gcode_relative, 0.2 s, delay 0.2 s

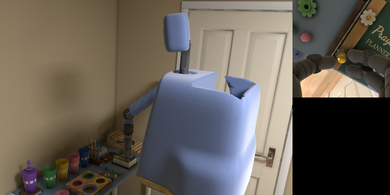R 635 -474 66, -1 1 -100, 50 -86 -1, 18, tips 0 -21 159, 15 20 161, -15 19 160. Base. Camera -346 992 1034, 48 -84 -26, -86 -51 6

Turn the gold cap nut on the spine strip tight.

G91 G1 X0.0 Y0.0 Z0.0 A0.0 B0.0 C0.0 S9.1
M100 (thumb) 0.0 -2.6 0.1
M100 (index) 0.0 3.4 0.5
M100 (middle) 0.0 -3.3 0.1
